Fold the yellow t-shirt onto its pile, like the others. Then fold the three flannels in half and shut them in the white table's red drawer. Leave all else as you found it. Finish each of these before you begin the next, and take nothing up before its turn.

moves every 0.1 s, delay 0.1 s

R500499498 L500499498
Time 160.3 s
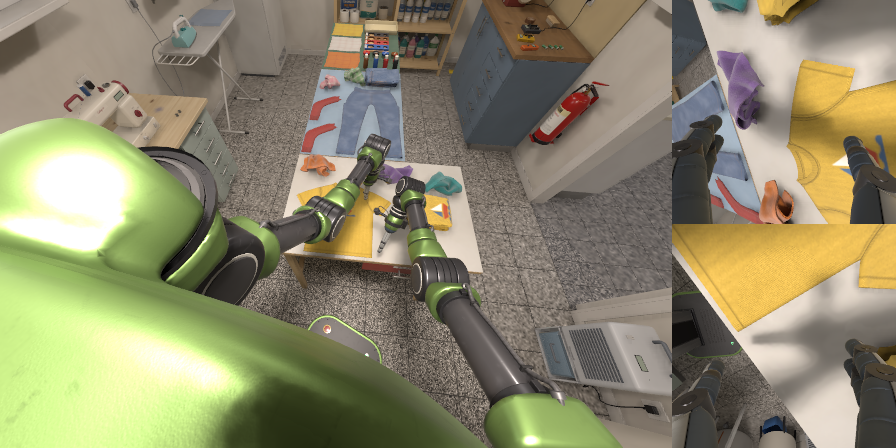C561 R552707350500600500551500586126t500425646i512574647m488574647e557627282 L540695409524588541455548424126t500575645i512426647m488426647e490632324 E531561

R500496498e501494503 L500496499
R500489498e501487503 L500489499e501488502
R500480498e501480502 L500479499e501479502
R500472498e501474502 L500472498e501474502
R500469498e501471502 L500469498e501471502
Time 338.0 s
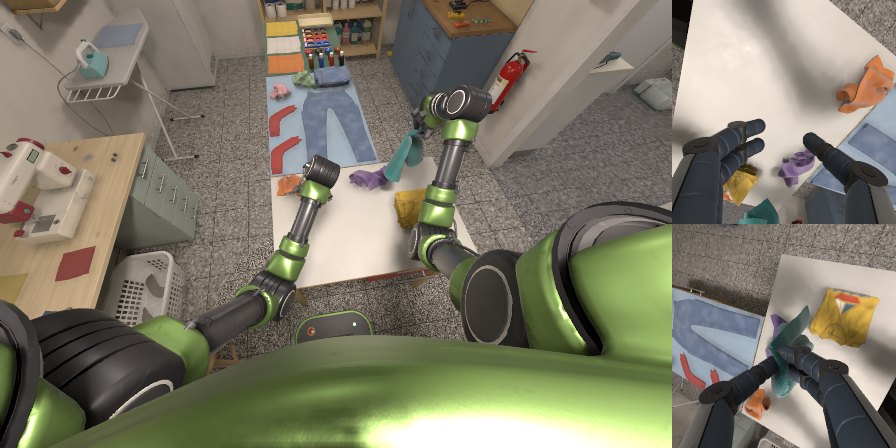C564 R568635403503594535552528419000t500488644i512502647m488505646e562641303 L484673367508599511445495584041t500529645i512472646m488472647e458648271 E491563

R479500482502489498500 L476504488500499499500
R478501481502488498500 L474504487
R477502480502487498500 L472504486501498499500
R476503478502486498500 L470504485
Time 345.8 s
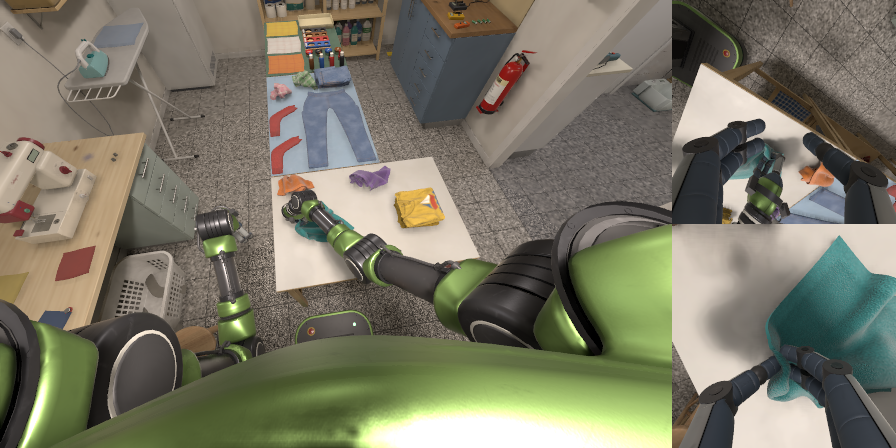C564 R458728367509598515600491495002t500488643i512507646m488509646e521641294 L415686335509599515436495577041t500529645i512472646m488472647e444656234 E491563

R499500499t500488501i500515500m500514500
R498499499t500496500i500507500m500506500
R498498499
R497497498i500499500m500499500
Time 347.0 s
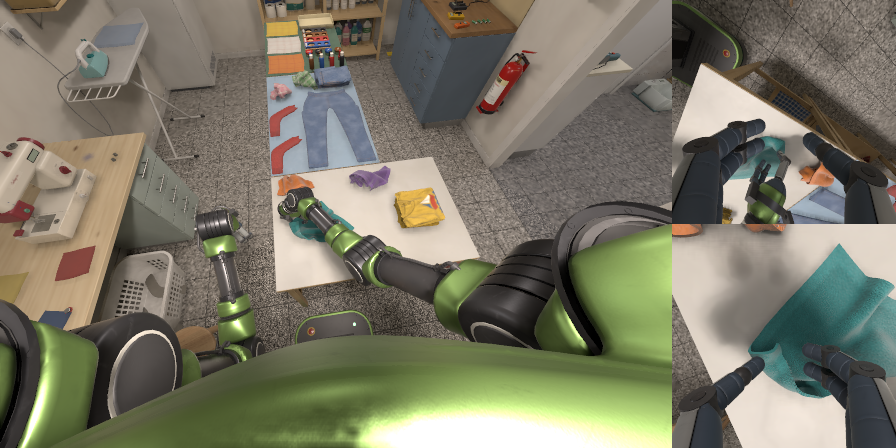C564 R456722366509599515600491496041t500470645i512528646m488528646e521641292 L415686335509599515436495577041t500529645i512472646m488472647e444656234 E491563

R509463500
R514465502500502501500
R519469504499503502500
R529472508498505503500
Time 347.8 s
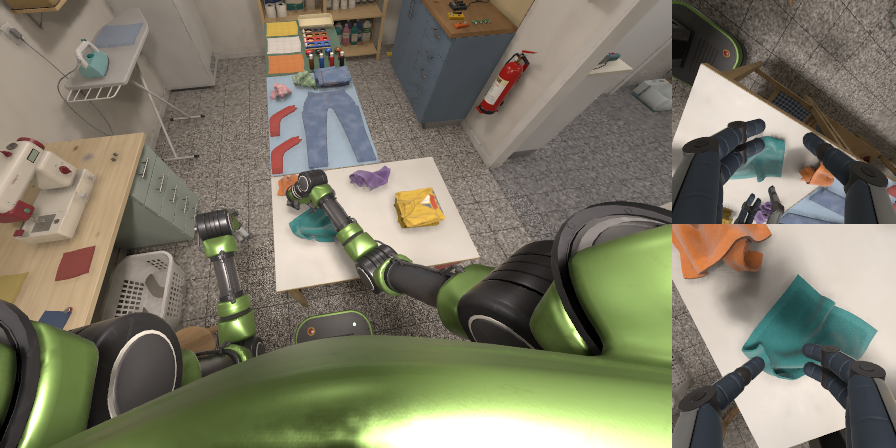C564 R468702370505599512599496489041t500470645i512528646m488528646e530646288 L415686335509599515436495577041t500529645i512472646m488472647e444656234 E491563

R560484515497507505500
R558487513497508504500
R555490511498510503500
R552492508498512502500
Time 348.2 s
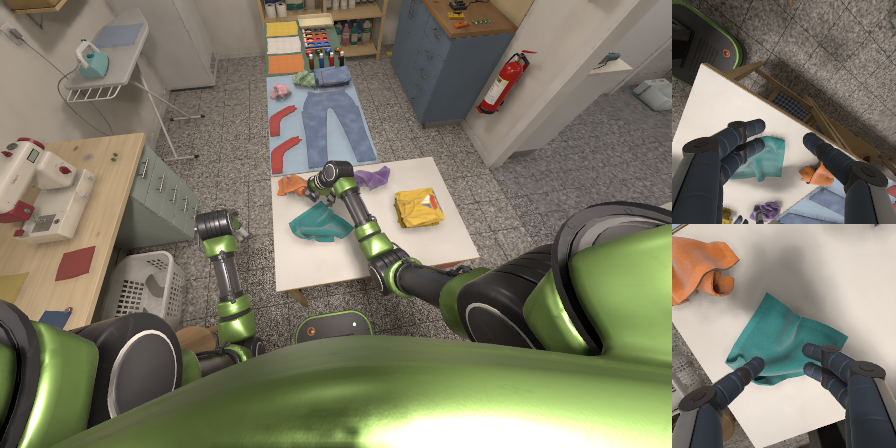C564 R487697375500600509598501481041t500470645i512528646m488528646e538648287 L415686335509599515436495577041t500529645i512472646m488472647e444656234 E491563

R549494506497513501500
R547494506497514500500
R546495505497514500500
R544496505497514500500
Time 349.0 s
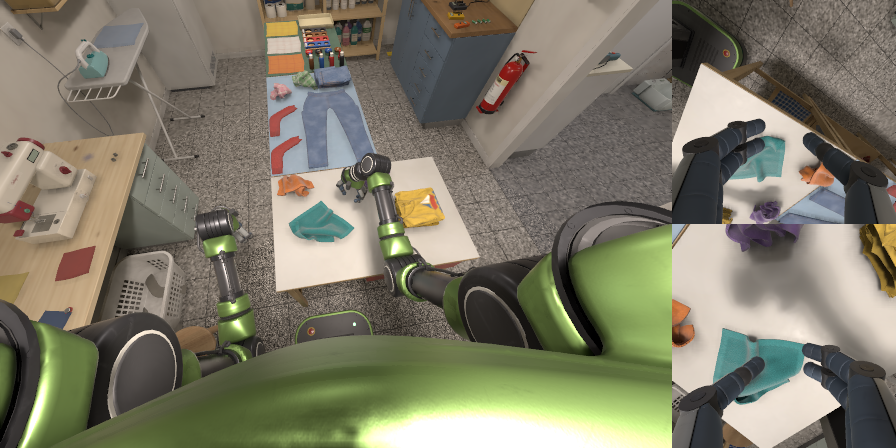C564 R516694380500600504589502454041t500470645i512528646m488528646e547650285 L415686335509599515436495577041t500529645i512472646m488472647e444656234 E491563

R534498504498510500500
R531499503498509500500
R527498503498508500500
R519499502499506499500
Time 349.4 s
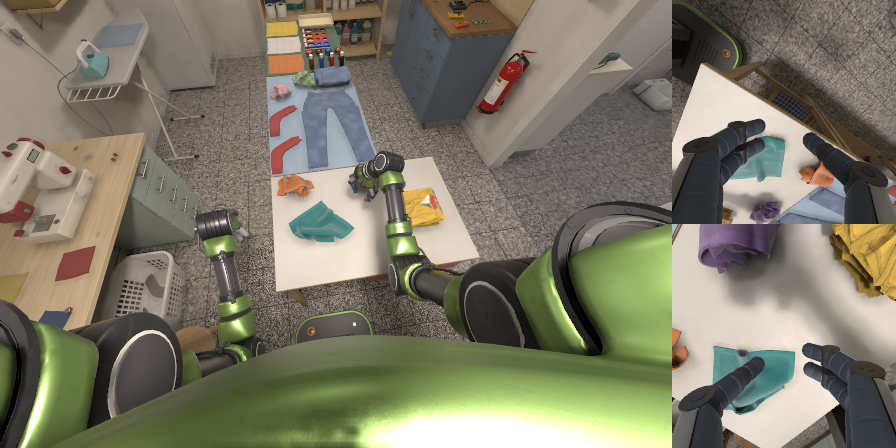C564 R527693381500600501583501444041t500470645i512528646m488528646e549650286 L415686335509599515436495577041t500529645i512472646m488472647e444656234 E491563

hold
hold
hold
R500499499500500500500
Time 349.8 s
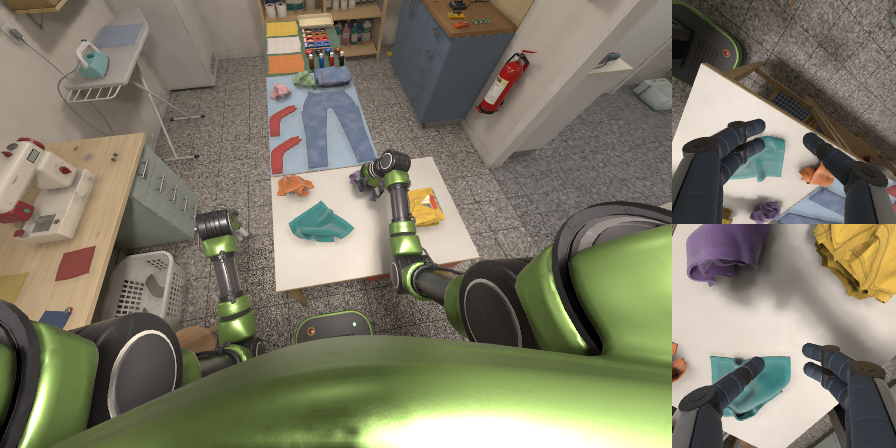C564 R532693382500600500580500440041t500470645i512528646m488528646e550650286 L415686335509599515436495577041t500529645i512472646m488472647e444656234 E491563

hold
L500500499
R500504499e500505501 L500505499e500505501
R500512499e500513501 L500512499e500513501
R500522498e500521500 L500522498e500521500
R500530499e500526500 L500530499e500526499
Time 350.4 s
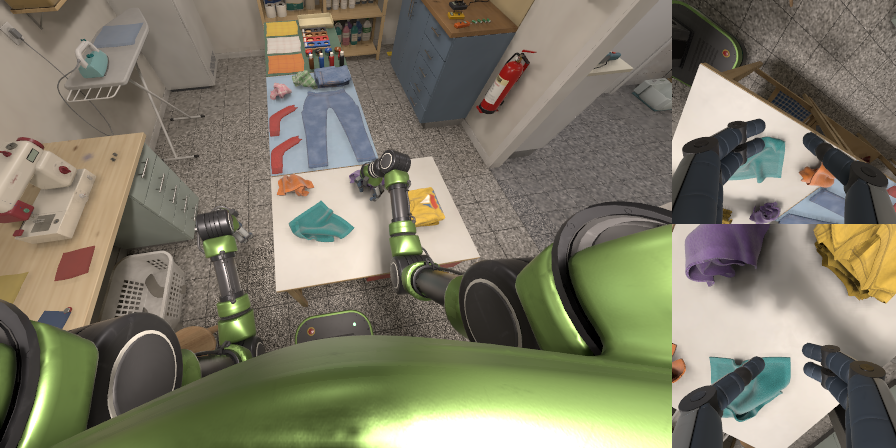C563 R532694382500600500580500440041t500470645i512528646m488528646e550650286 L414686336509599515436494577041t500529645i512472646m488472647e444656234 E491563

R500532499e500528500 L500532499e500528499
R500531499e500528500 L500532499e500528500
R500528499e500528500 L500528499e500528500
R500526499e500528501 L500526499e500528501
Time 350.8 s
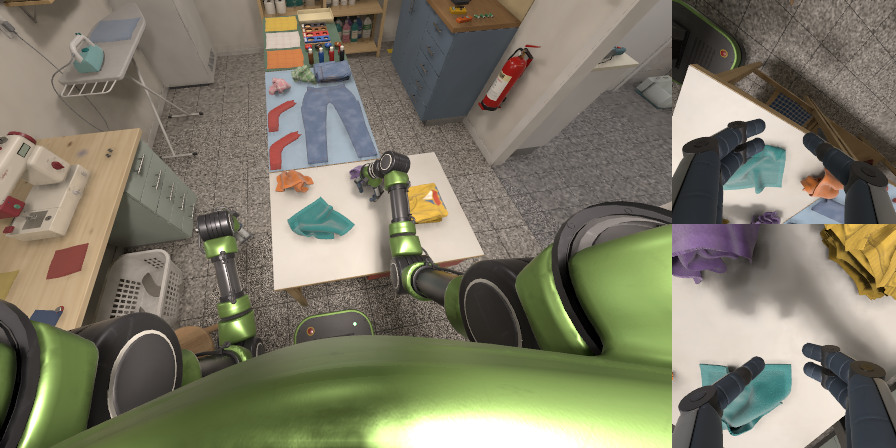C564 R532695382500600500580500440041t500470645i512528646m488528646e551650286 L414688335509599515436495577041t500529645i512472646m488472647e444656233 E491563

R500520499e500527502 L500519499e499527503
L500511499
hold
hold
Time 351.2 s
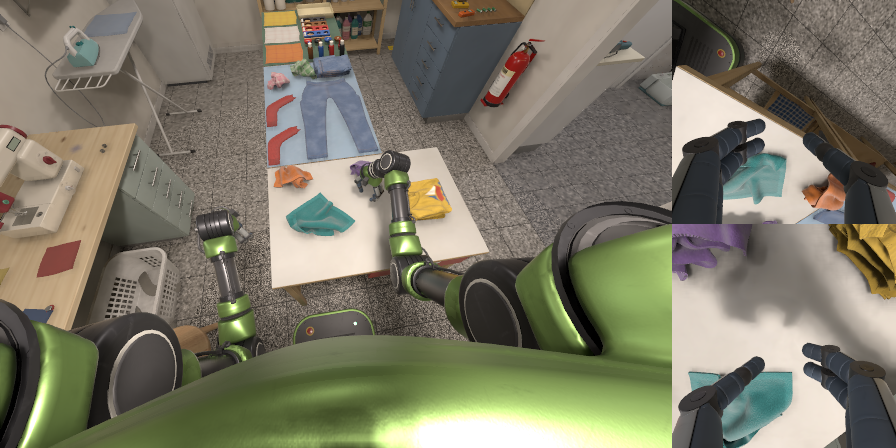C564 R532694382500600500580500440041t500470645i512528646m488528646e551650286 L414686335509599515436494577041t500529645i512472646m488472647e444656234 E491563

hold
R498500496500499500500t500501500m500499500 L506500504t500498500i500501500m500502500
R495501494501498501500t500504500i500496500m500496500 L512499509499502500500t500495500i500505500m500505500
R493502492501497501500 L518498514498503500500
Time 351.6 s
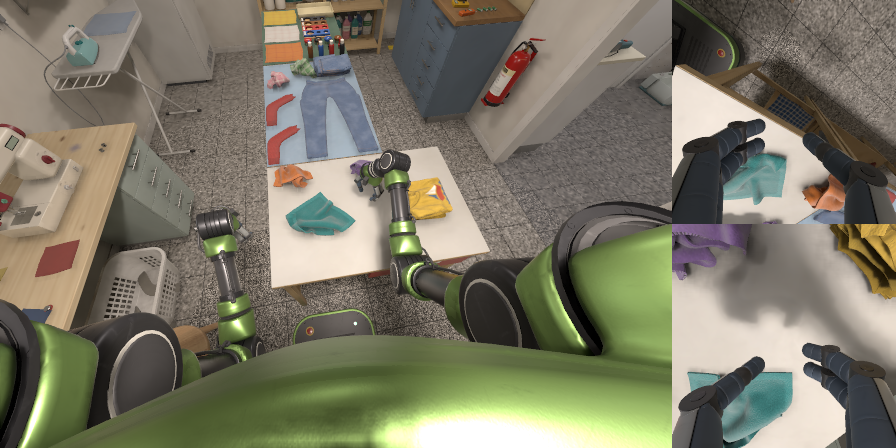C564 R531693382500600500580500440040t500471645i512528646m488528646e550650286 L415686336509599515436495577039t500529645i512472646m488472647e444656234 E491563

R491503490501496501500t500504500i500496500m500496500 L522498517498504500500t500499500i500501500m500501500
R489503489501495501500m500498500 L525498520498504500500t500494498i500504499m500505499
R488503488502495501500t500510497i500493498m500493498 L528498522497504499500t500499500i500501500m500501500
R487502487502494501500t500502500i500499500m500499500 L530497524497505499500t500495499i500504499m500504499
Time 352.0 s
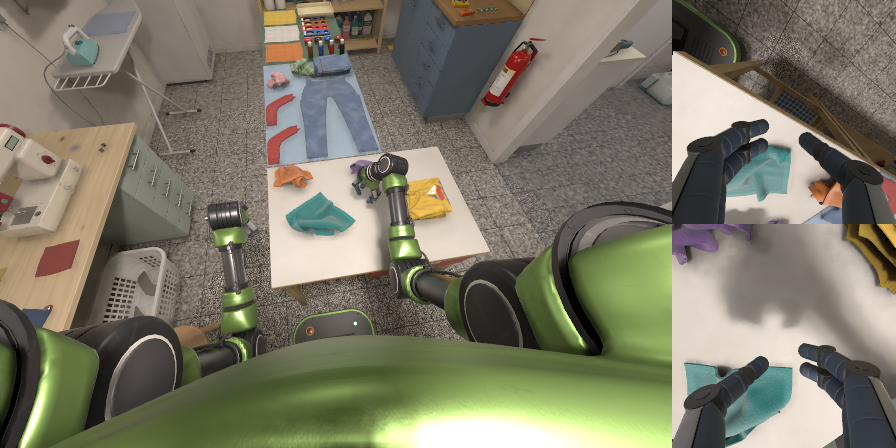C564 R528694379499600501583501444032t500475645i512524646m488524646e550651283 L422686342509599512439496579030t500523645i512476646m488477646e443656239 E491563

R486503486502494502500t500508498i500494499m500494499 L532498525497505500500t500492498i500507499m500506499
R485504485502493502500t500496502i500502501m500502501 L533498527497506500500t500501501i500500501m500499501
R485504485502493502500i500502501 L535498529497506500500i500498501m500498501
R485504484502493502500m500503501 L537499530496506500500
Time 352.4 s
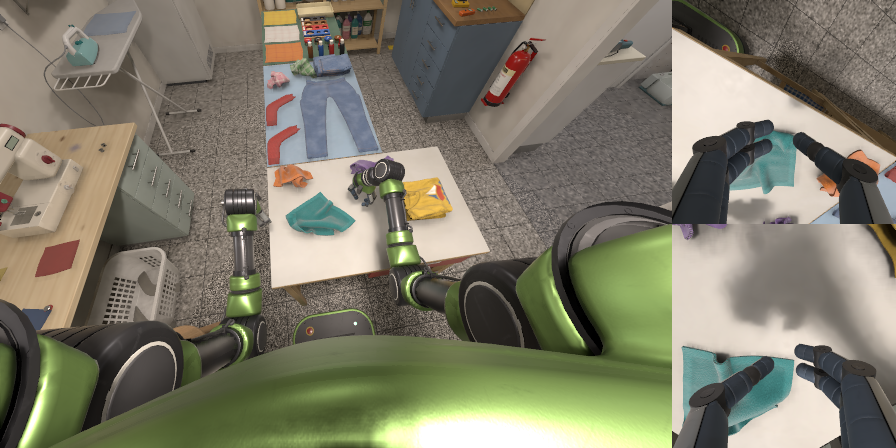C564 R524695375497600503586504450024t500479644i512520646m488520646e550652279 L432685350510599507444500583023t500520644i512480646m488480646e442656248 E491563

R485503485502494502500 L538499531496506500500
R484503485502494502500 L539499531496507500500
R484503485502494502500 L539499532497507500500
R486503486501494501500 L540499532497507500500
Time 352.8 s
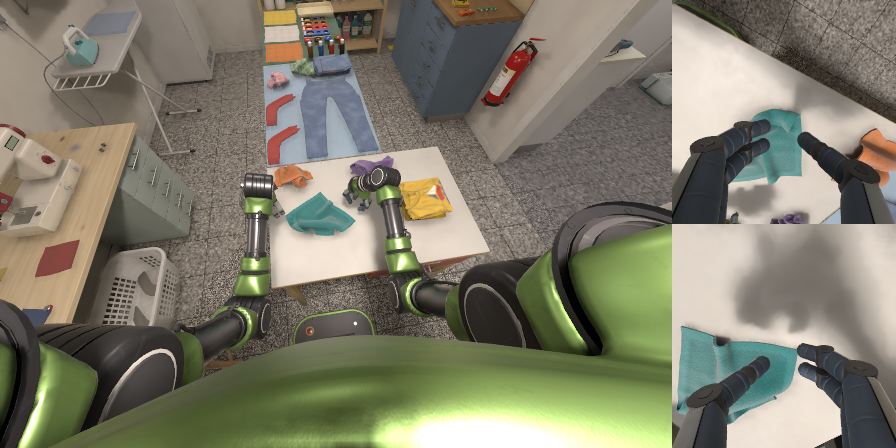C564 R519697370495600505590507456029t500476646i512523646m488523646e549654275 L444685360510599502450503586029t500523646i512477647m488478647e444653259 E491563

R487504486501494501500 L539500532498507500500
R487503487501494501500 L539503532498507500500
R488503488501495501500 L539506531499507500500
R490502490501496501500 L538509530499507501500
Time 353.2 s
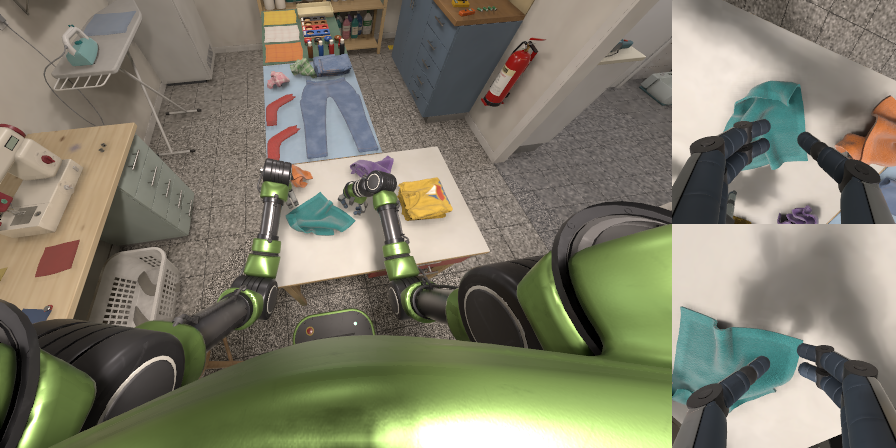C564 R514698366494600506592508462029t500476646i512523646m488523646e549654272 L456686371510600498457506590029t500524646i512477647m488477647e447649271 E491563

R491502491501496501500 L536511529500507501500
R494501493 L535513527500506501500
L533514526500506501500
L531515524500506500500
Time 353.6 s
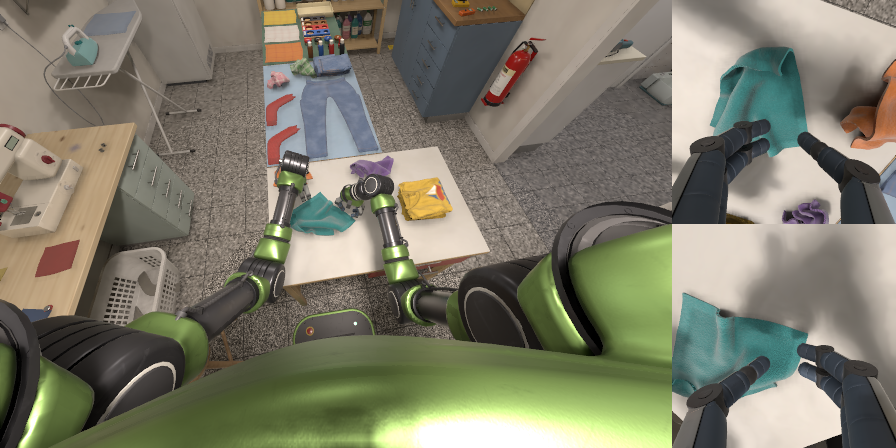C564 R512699364493599507594509466029t500476646i512523646m488523646e549655269 L468690380508600496463507593029t500524646i512477647m488477647e452644280 E491563

L529515523499505500500
L526515521499505500500
L524514519500504501500
L522512517500504501500
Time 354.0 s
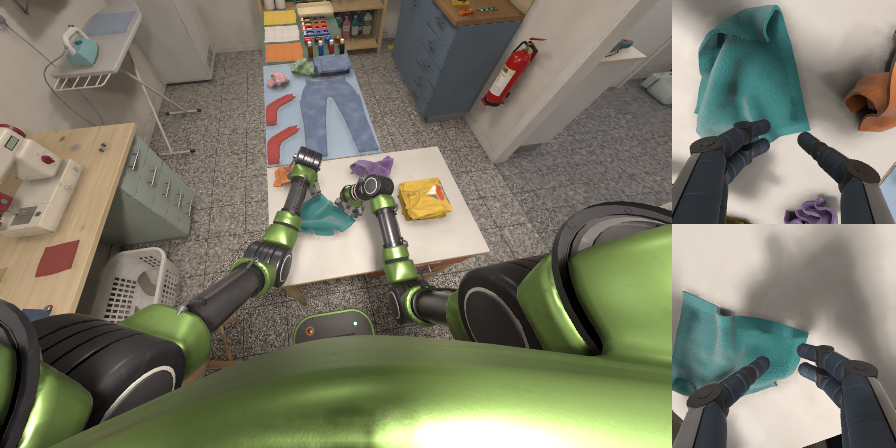C564 R512699364493599507594509466029t500476646i512523646m488523646e549655269 L477695388508600494469508595029t500524646i512477647m488477647e456638289 E491563

L519511514500504500500
L512507509
hold
L502500501
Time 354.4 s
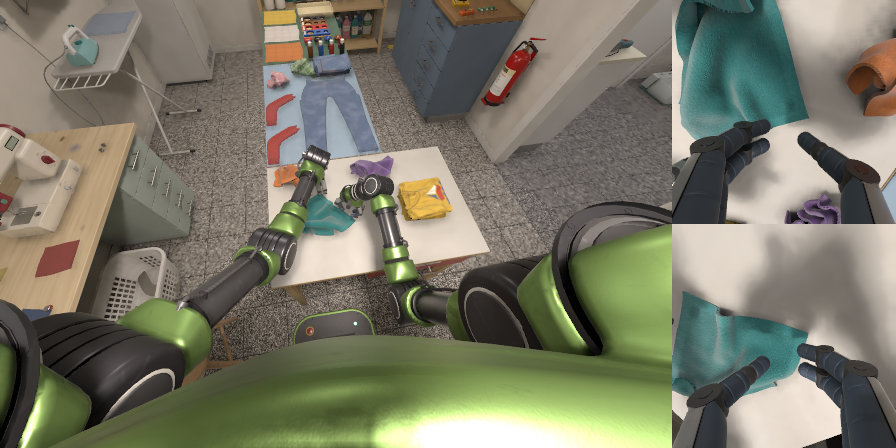C564 R512699363492599507594509466029t500476646i512523646m488523646e549655269 L483698392507600494472508596029t500524646i512477647m488477647e460633295 E491563

hold
L500499499
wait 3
R499499499
L498499498
hold
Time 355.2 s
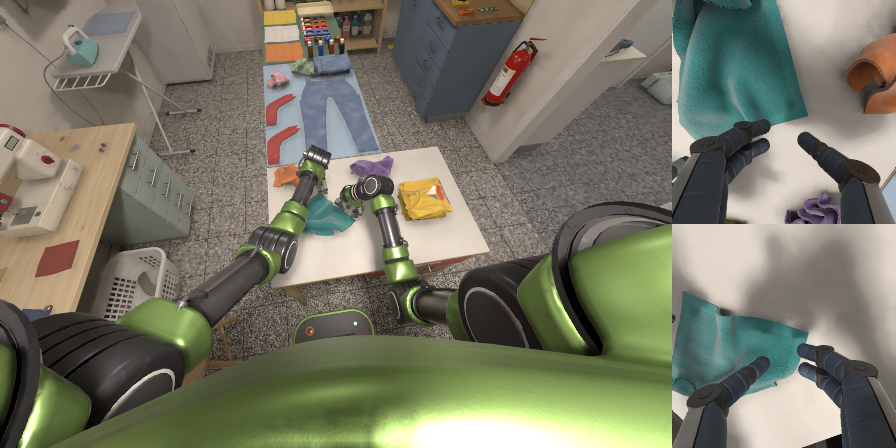C564 R512699363492599507594509466029t500476646i512523646m488523646e549655269 L483699393507600494473508596029t500524646i512477647m488477647e460632296 E491563

R499500499
L499499499
hold
R499499499
hold
R499501499 L500501499
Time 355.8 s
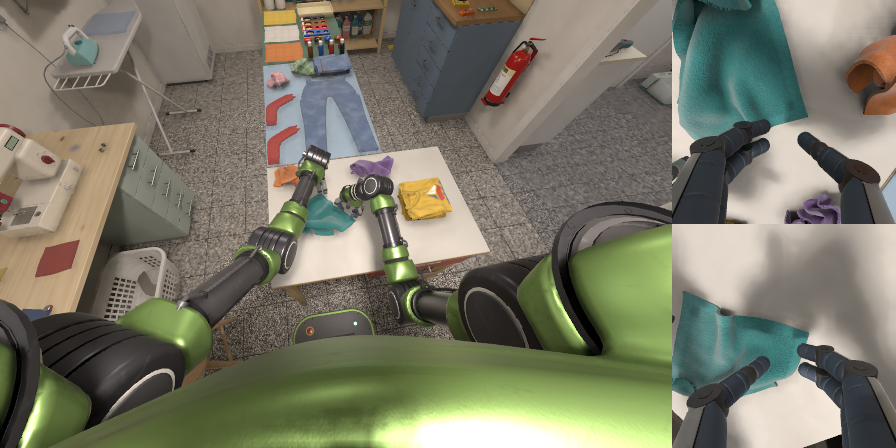C564 R511699364492599507594509466029t500476646i512523646m488523646e549655269 L483699393507600494473508596029t500524646i512477647m488477647e460632296 E491563

R500505500500499499500 L500505498501501501500
R500510500499498499500 L499510498502502501500
R500514501498497498500 L499515498503502501500
R500517502498496498500 L499518498503502500500
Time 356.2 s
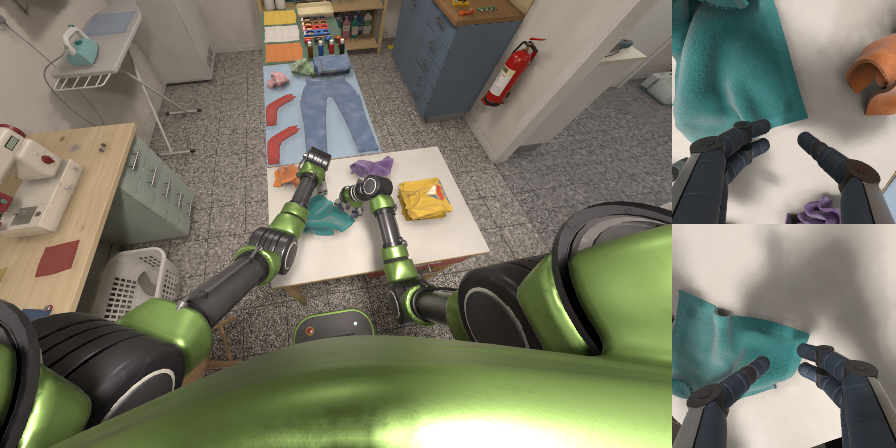C564 R511701364493600506594509467029t500476646i512523646m488523646e549655270 L483701393506600495474507596029t500524646i512477647m488477647e460632296 E491563

R499520502498495497500 L499520498503503500500
R499520502498495497500 L499520498503503500500
R499520502498496497500 L499520498503503501500
R500518501498496497500 L499518498503503501500
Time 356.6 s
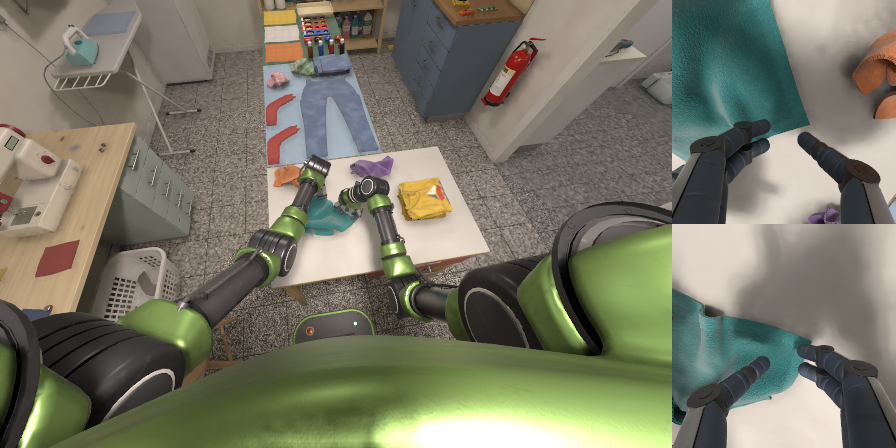C564 R511707365496600503596505472029t500476646i512523646m488523646e548654272 L483707392506600498477504597029t500524646i512477647m488477647e460633295 E491563

R500516501 L499516498503502501500
R500511500499497498500 L499512498503502500500
R500506500
hold
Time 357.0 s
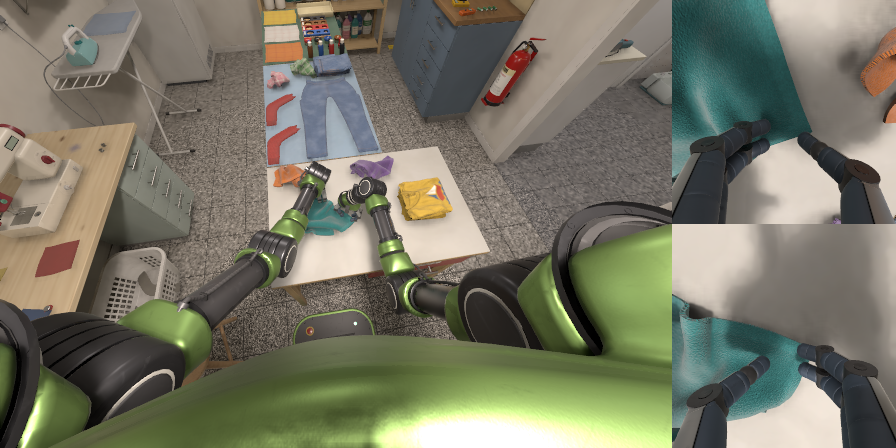C564 R512712365498600502597502475029t500476646i512523646m488523646e547653275 L482712392505600501479500598029t500524646i512477647m488477647e460634294 E491563

L499500498500500500500
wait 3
R499500499 L500500499
R499501499 L500501499
R499502499 L500502499
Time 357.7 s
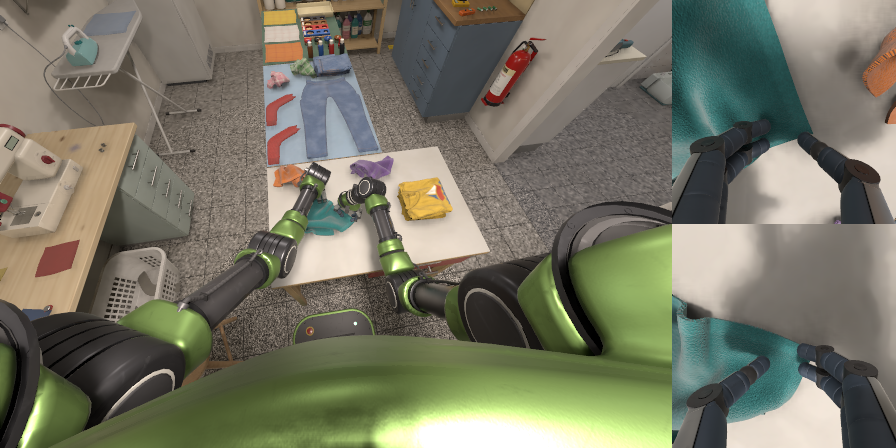C564 R512713365499600501597502476029t500476646i512523646m488523646e547653275 L482713392505600501479500598029t500524646i512477647m488477647e460634294 E491563

R500503499 L500503499
R500503499 L500503499
R500503499 L500502499
R500503499 L500502499
